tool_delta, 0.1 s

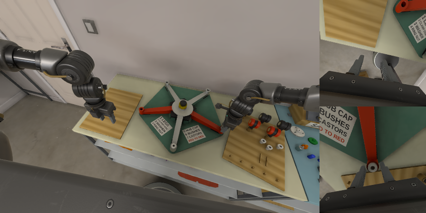R 373 640 348, 1 100 0, 46 0 89, 42. L -250 507 319, 0 100 0, 96 0 -27, 51. Base. Head 9 52. Camera 711, 0 79 62, 100 0 0

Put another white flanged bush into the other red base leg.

R500499493 L500500500 B500500500
